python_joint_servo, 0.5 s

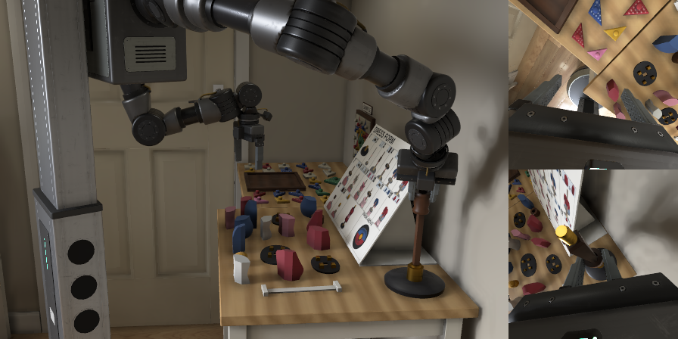R joints 34 79 -57 79 -39 22 49, 480 -577 210, 46 41 -79, 66 -75 0, 32. L joints 14 -5 -28 99 6 -114 23, 451 74 141, 0 0 -100, 0 -100 0, 110. Torso joints 885. Base. Camera -397 -1294 556, 52 81 -26, 84 -53 1
right.servo_j([0.588, 1.382, -0.990, 1.381, -0.676, 0.384, 0.854])
right.gripper.move(0.032)
left.servo_j([0.250, -0.088, -0.493, 1.727, 0.108, -1.989, 0.399])
left.gripper.move(0.110)
torso.move(0.885)
base.move(0.000, 0.000, 0.000)

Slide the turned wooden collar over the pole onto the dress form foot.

right.servo_j([0.523, 1.187, -1.054, 1.106, -0.569, 0.435, 0.718])
right.gripper.move(0.026)
left.servo_j([0.250, -0.087, -0.493, 1.728, 0.108, -1.989, 0.399])
